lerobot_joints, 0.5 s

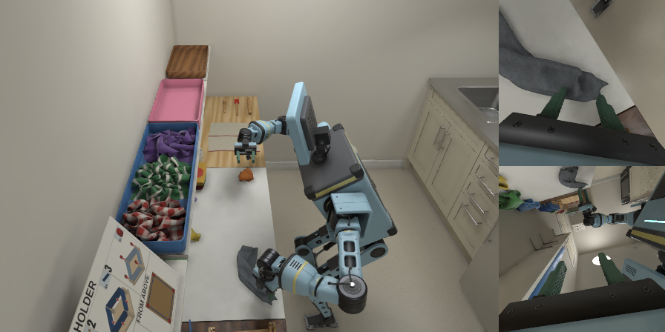R joints 88 69 -52 116 164 -48 102, 450 -164 271, 1 100 1, -100 1 0, 60. L joints 121 86 -97 125 86 -81 -101, 393 404 36, 2 -4 -100, -64 77 -4, 56. Torso joints 316. Base. Camera 518 1239 1348, -5 -78 -62, -100 5 2
{"right_j1.pos": 88.1, "right_j2.pos": 69.4, "right_j3.pos": -52.2, "right_j4.pos": 116.3, "right_j5.pos": 163.8, "right_j6.pos": -47.9, "right_j7.pos": 102.2, "right_grip.pos": 55, "left_j1.pos": 121.4, "left_j2.pos": 85.5, "left_j3.pos": -96.9, "left_j4.pos": 124.5, "left_j5.pos": 86.1, "left_j6.pos": -81.0, "left_j7.pos": -100.9, "left_grip.pos": 51, "t1.pos": 315.7, "forward.pos": 0.0, "left.pos": 0.0, "turn_left.pos": 0.0}

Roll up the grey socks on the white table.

{"right_j1.pos": 88.1, "right_j2.pos": 69.4, "right_j3.pos": -52.2, "right_j4.pos": 116.3, "right_j5.pos": 163.8, "right_j6.pos": -47.9, "right_j7.pos": 102.2, "right_grip.pos": 54, "left_j1.pos": 120.1, "left_j2.pos": 85.4, "left_j3.pos": -97.6, "left_j4.pos": 124.4, "left_j5.pos": 84.9, "left_j6.pos": -79.4, "left_j7.pos": -100.8, "left_grip.pos": 51, "t1.pos": 315.7, "forward.pos": -0.1, "left.pos": 0.1, "turn_left.pos": 0.0}
